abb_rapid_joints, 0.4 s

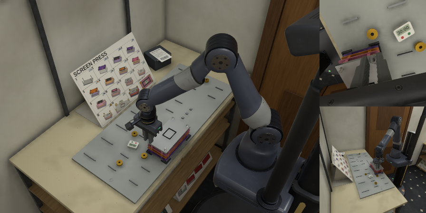R joints -27 38 91 0 51 -63, 453 202 116, 0 0 -100, 100 0 0, 15. Torso joints 556. Base. Camera -94 852 1153, 42 -57 -71, -80 -60 -1
MoveAbsJ [-27.2,37.9,91.5,-0.1,50.6,-62.6], vmax, fine, tool0;
g_MoveTo 15.4;
Set_torso [555.7];
Set_base [0.0,0.0,0.0];

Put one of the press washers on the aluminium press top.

MoveAbsJ [-26.2,37.8,92.3,-0.1,49.8,-63.6], vmax, fine, tool0;
g_MoveTo 13.3;
Set_base [0.2,-0.1,0.0];
